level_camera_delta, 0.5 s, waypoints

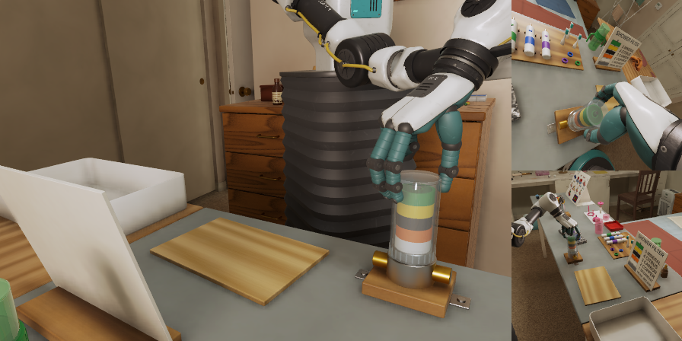R 194 153 444, 0 100 0, -97 0 -25, 58, tips 15 9 124, 25 81 125, 7 82 126, -10 43 56, -22 42 51. Camera 296, -1 27 96, 100 5 0

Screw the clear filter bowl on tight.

R502500500501416500507t500498500i499506500m500505499r500498507l501498506
